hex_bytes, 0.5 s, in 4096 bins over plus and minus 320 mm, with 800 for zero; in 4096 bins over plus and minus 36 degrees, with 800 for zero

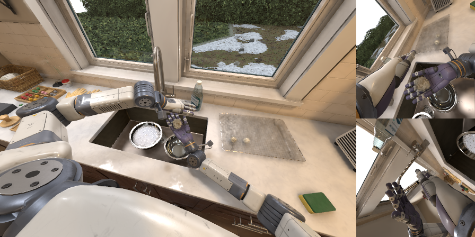R 12 420 401, -22 -88 41, -42 47 77, 29, tips 56 104 74, 27 143 97, 4 153 102, -18 145 98, -40 123 85. L -2 437 387, 9 99 5, -88 10 -47, 29, tips 56 -104 74, 27 -142 99, 4 -153 102, -17 -142 101, -40 -123 85. Base. Head 22 48. Camera 1548, 0 74 67, 100 0 0

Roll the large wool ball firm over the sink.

800800800800800800B3080080080080080080080080080080080080080080080085889E90FC898077EFB4A80F8047FE7FF8068078008008007FF8017FC80480480A800800800800800
